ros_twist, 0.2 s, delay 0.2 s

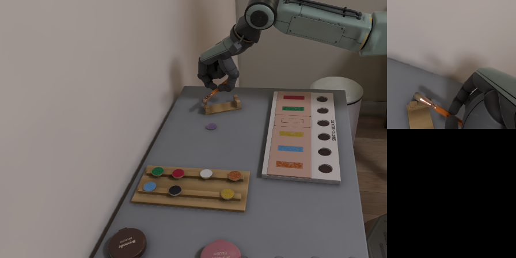R 702 -73 33, 1 3 -100, 89 -46 0, 0, tips 22 44 128, 25 66 130, 8 53 76, -13 51 68. Base. Camera 546 811 548, 21 -79 -58, -98 -19 -11

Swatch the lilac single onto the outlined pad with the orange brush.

twist: {linear: {x: -0.005, y: 0.034, z: 0.000}, angular: {x: 0.01, y: 0.02, z: -0.65}}
gripper: {position: 0.000}
thumb: {thumb_x: 0.000, thumb_y: 0.000, thumb_z: 0.000}
index: {index_x: 0.000, index_y: 0.000, index_z: 0.000}
middle: {middle_x: 0.000, middle_y: 0.000, middle_z: 0.000}
ring: {ring_x: 0.000, ring_y: 0.000, ring_z: 0.000}
cmd_vel: {linear: {x: 0.000, y: 0.000}, angular: {z: 0.00}}
